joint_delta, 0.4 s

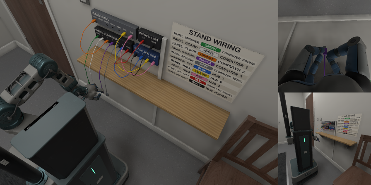R joints -22 114 65 105 -1 -29 -46, 194 -443 595, -2 -63 -78, 69 -57 44, 16, tips 0 -13 158, 21 0 125, 0 22 157, -22 0 158. Torso joints 484. Base. Camera -528 68 1693, 35 -50 -80, -82 -57 0

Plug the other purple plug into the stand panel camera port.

R544462503455499572500500t500500499i500500500m500500500r500500501 B500500500
